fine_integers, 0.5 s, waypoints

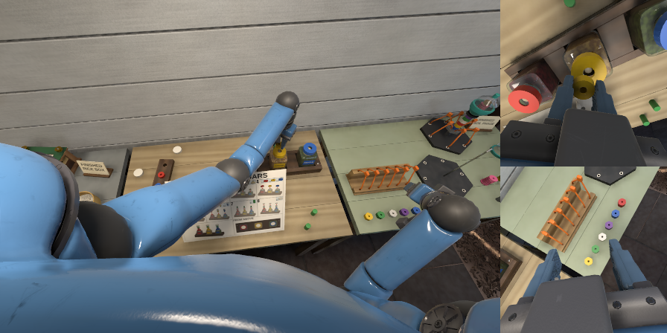R 447 -429 316, 58 -34 -74, -52 -86 -1, 68. L 635 20 187, -1 0 -100, -30 -95 0, 29. Base. Camera 96 15 887, 49 12 -86, 24 -97 0
44680,-42897,31621,26735,-7498,10301,6775,63505,1983,18739,-31041,4739,96,2858,0,0,0

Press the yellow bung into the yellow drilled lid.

44677,-42835,31647,26735,-7494,10304,6833,63632,1328,18860,-31084,4885,99,1817,-2,7,2
